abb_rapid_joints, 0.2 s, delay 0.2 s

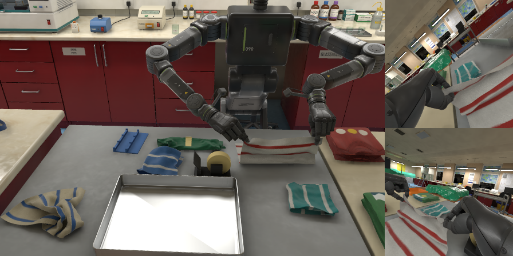R joints 74 45 -93 84 26 7 80, 607 -97 907, 23 68 -69, 80 27 54, 0, tips 14 40 125, 17 51 126, 6 45 63, -10 43 56, -22 42 51. L joints 81 41 -96 104 15 -63 88, 602 151 901, 41 0 -91, -91 -1 -41, 0, tips 16 -41 122, 17 -53 124, 7 -45 63, -10 -43 56, -22 -42 51. Torso joints 276. Base. Camera 1577 -237 1520, -86 -4 -51, -4 100 0
T_ROB_R: MoveAbsJ [74.0,45.5,-92.8,84.5,25.5,6.9,80.4], vmax, fine, tool0;
T_ROB_R: g_MoveTo 0.0;
T_ROB_R: Set_thumb [14.3,40.1,125.2];
T_ROB_R: Set_index [16.7,51.1,125.6];
T_ROB_R: Set_middle [6.3,44.8,62.6];
T_ROB_R: Set_ring [-9.9,42.8,55.8];
T_ROB_R: Set_little [-21.7,41.6,51.0];
T_ROB_L: MoveAbsJ [81.2,41.1,-95.8,104.0,14.7,-63.0,87.8], vmax, fine, tool0;
T_ROB_L: g_MoveTo 0.0;
T_ROB_L: Set_thumb [15.9,-40.8,122.5];
T_ROB_L: Set_index [16.8,-53.4,123.8];
T_ROB_L: Set_middle [6.5,-45.0,62.7];
T_ROB_L: Set_ring [-10.2,-43.0,55.9];
T_ROB_L: Set_little [-22.0,-42.2,50.9];
Set_torso [276.0];
Set_base [0.0,0.0,0.0];

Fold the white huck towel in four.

T_ROB_R: MoveAbsJ [68.0,47.2,-87.5,87.3,23.1,7.1,75.1], vmax, fine, tool0;
T_ROB_R: Set_thumb [16.1,56.2,119.6];
T_ROB_R: Set_index [19.2,37.3,120.4];
T_ROB_R: Set_middle [6.3,44.8,63.0];
T_ROB_R: Set_ring [-10.3,42.4,55.8];
T_ROB_R: Set_little [-21.4,41.5,51.0];
T_ROB_L: MoveAbsJ [77.8,42.4,-96.2,107.8,6.7,-65.5,91.9], vmax, fine, tool0;
T_ROB_L: Set_thumb [16.8,-48.0,119.9];
T_ROB_L: Set_index [18.0,-46.3,120.8];
T_ROB_L: Set_middle [6.5,-45.0,62.6];
T_ROB_L: Set_ring [-10.7,-42.8,55.2];
T_ROB_L: Set_little [-21.4,-41.5,51.5];
Set_base [0.0,-0.2,0.0];
